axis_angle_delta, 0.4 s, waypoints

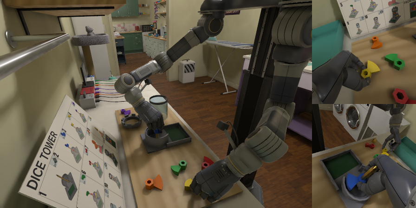R 452 1 81, -19 -10 -98, -48 88 0, 12, tips 15 28 124, 16 64 125, 6 45 62, -11 43 56, -22 42 51. L 409 283 33, 4 -34 -94, -99 -14 0, 10, tips 15 -29 124, 15 -65 125, 6 -44 69, -10 -40 61, -21 -40 55. Base. Camera 628 560 502, -27 -85 -46, -95 32 -4

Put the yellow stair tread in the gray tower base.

right position: 0.1 -0.1 0.1; rotation: -0.03 0.03 -1.00 2.0; gripper: 1.8; thumb: 0.0 -0.5 0.0; index: 0.0 0.5 0.0; middle: 0.0 0.0 0.0; ring: 0.0 -0.1 0.0; little: 0.0 0.0 0.0
left position: 0.8 -3.2 5.5; rotation: -0.07 -0.25 -0.97 1.9; gripper: 0.0; thumb: 0.1 -1.5 -0.4; index: 0.2 1.3 -0.3; middle: 0.0 0.0 -0.4; ring: 0.0 0.0 -0.3; little: 0.0 0.0 -0.2
base: 0.0 0.0 0.0
